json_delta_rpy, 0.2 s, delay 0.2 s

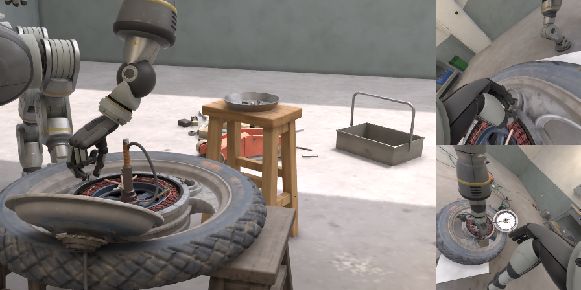R 427 64 646, 0 0 -100, 100 0 0, 81, tips 13 -10 103, 18 89 104, 3 90 105, -11 90 102, -24 88 86. L 600 134 332, 0 0 -100, 7 100 0, 13, tips 13 -27 104, 20 -52 105, 5 -52 106, -8 -34 55, -18 -33 50. Camera 1586 -136 713, -83 46 -31, 49 87 0

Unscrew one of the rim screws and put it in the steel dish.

{"left": {"grip": 0.04, "index": {"index_x": 0.0, "index_y": 1.7, "index_z": 0.1}}}
